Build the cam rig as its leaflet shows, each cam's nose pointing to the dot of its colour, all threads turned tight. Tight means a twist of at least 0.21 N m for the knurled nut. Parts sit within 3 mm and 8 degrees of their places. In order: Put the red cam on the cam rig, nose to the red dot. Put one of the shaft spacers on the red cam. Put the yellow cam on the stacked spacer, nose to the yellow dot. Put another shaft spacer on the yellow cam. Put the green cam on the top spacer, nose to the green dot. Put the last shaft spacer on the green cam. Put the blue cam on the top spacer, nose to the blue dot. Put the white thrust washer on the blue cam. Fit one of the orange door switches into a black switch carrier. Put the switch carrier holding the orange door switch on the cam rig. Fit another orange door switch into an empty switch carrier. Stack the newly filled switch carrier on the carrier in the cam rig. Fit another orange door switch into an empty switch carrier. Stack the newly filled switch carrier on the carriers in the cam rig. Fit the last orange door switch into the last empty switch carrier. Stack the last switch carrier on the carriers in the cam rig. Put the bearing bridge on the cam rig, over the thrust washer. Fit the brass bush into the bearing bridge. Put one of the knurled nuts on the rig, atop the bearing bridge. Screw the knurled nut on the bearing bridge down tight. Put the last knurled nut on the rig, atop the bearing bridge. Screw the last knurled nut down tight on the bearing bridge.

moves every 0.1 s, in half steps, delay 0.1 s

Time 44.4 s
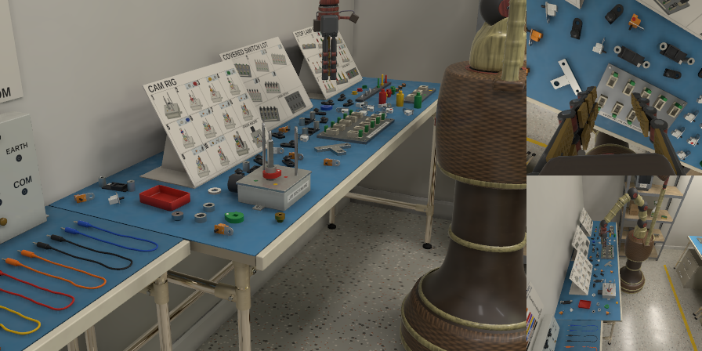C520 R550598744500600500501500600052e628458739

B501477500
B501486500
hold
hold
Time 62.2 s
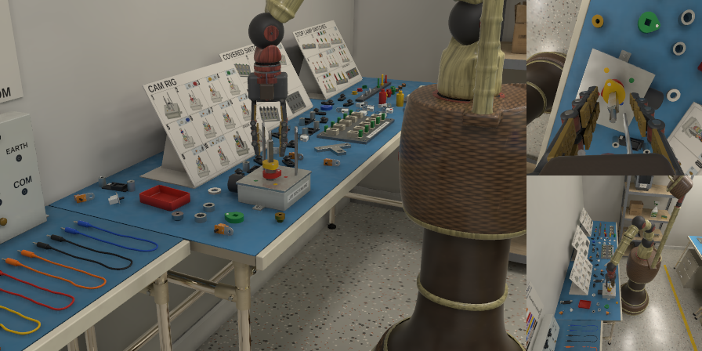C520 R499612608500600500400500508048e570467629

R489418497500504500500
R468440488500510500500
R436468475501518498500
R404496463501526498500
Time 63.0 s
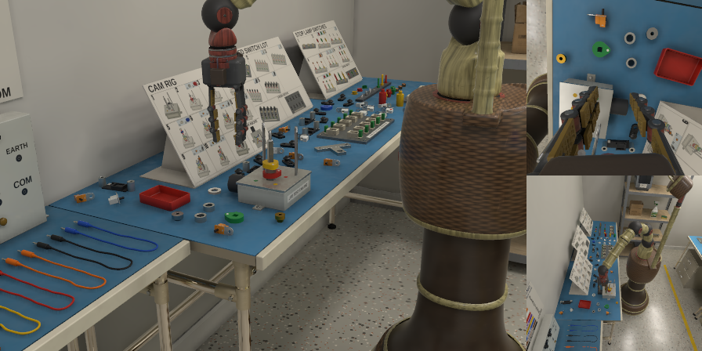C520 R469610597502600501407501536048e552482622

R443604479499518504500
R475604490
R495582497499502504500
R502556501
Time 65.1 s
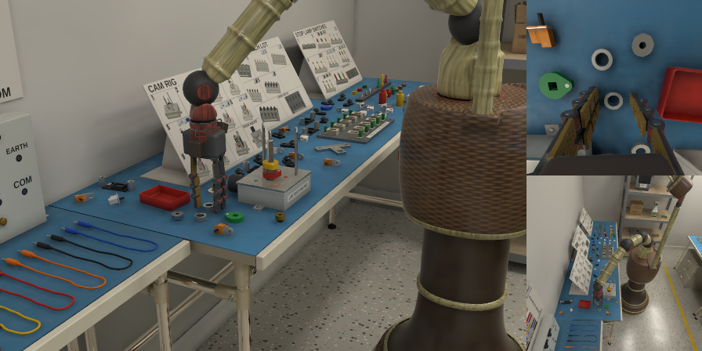C520 R460646594500600500410500544048e538508618

R502496501
hold
hold
hold
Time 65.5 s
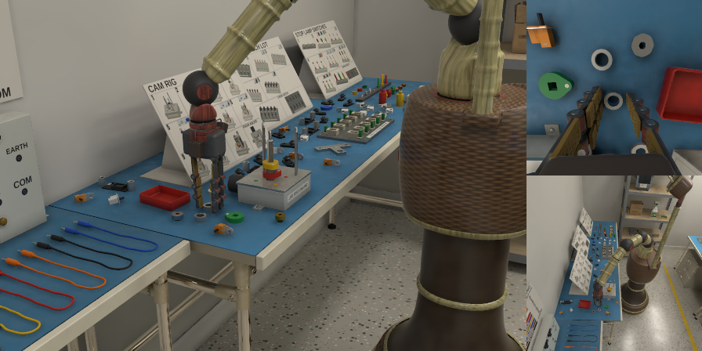C520 R460646594500600500410500544029e538508618

hold
hold
hold
hold
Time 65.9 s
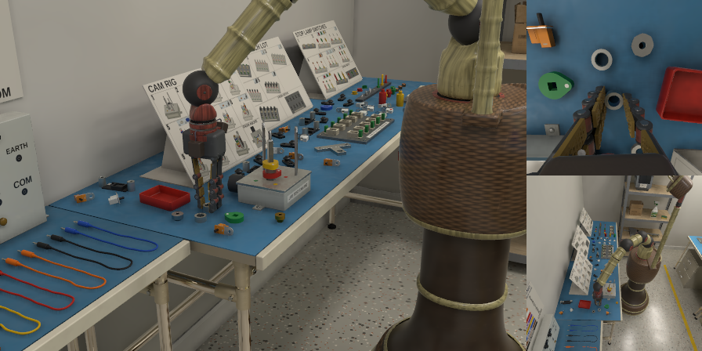C520 R460646594500600500410500544026e538509618

R502494500
R502482500
R502464501
R502434501
R504410501
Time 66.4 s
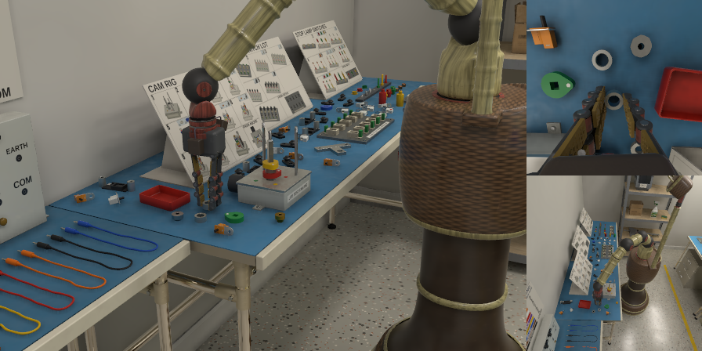C520 R460642594499600500410500544026e540504618

R507392502500502498500
R516388506501508498500
R544388518501524498500
R575390526502542500500
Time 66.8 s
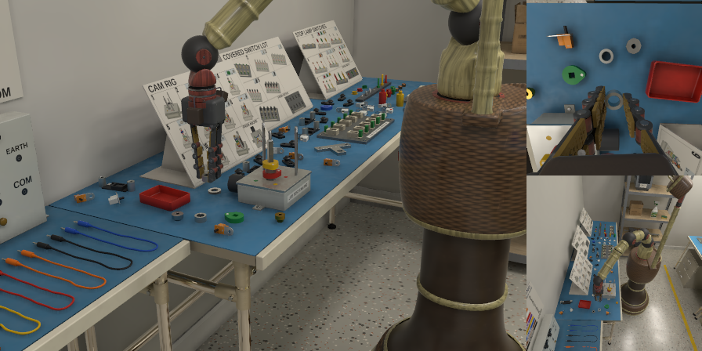C520 R462621595500600500412500547026e548489621

R603396538500556500500
R617406544500566498500
R622432549501570496500
R615458545501568496500
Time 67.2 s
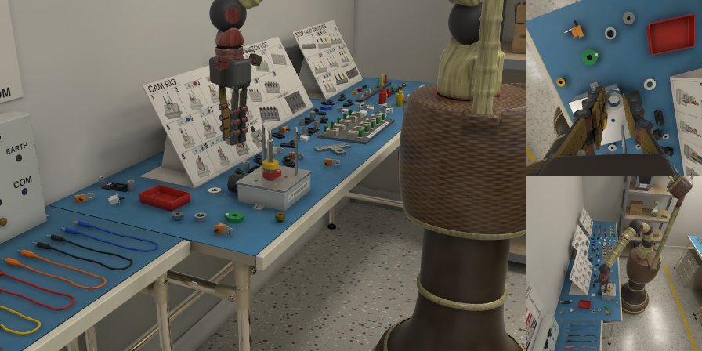C520 R483601603498600499438499578026e568468628

R589482533501552496500
R557492522501534498500
R528498511501516498500
hold
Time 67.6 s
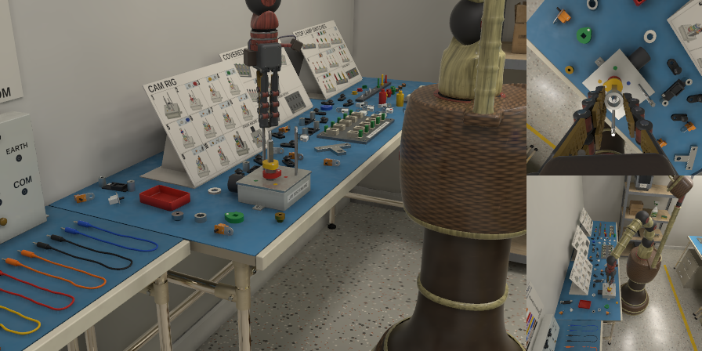C520 R498598609499600500466500594026e576461631

R504498501
hold
R504496501500500500500
R504494501
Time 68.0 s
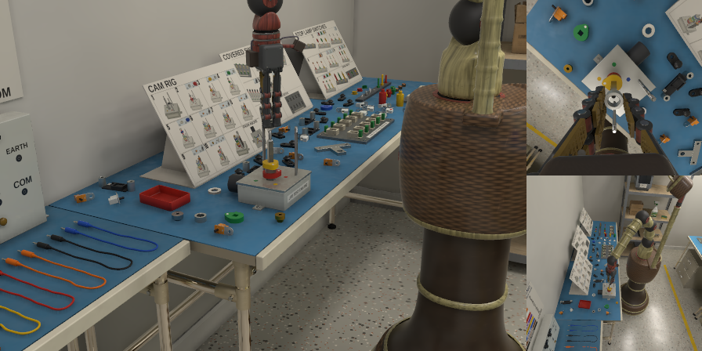C520 R499598609500600500467500594026e576461631

R504498501
R504502501
R506514500
R506532500
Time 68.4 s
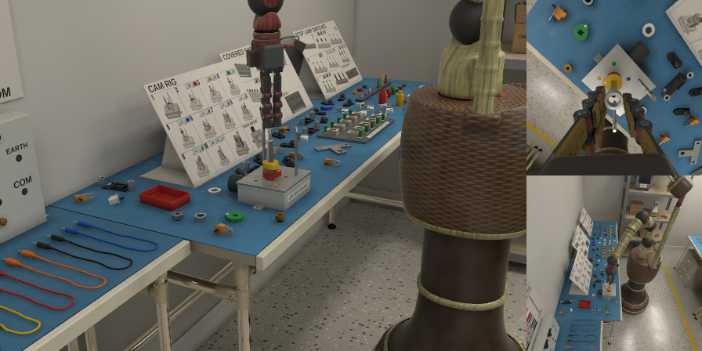C520 R499599609500600500467500594026e576462631

R504548501
R504554501
R502558501
R502564501
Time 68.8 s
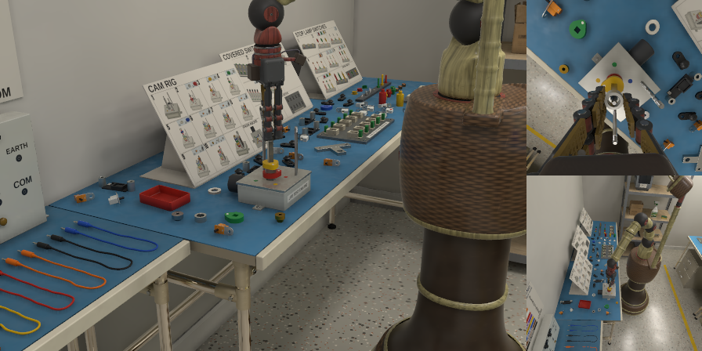C520 R499609609500600500467500594026e570467629

R504562501
R502542501
R502520501
hold
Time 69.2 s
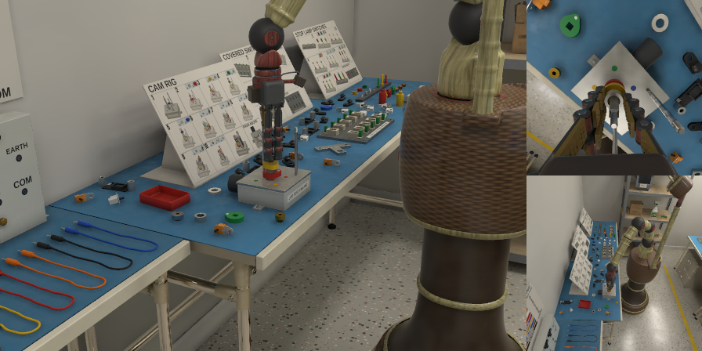C520 R499621609500600500467500594026e566472628

R504498501
hold
hold
R502498501500500500511
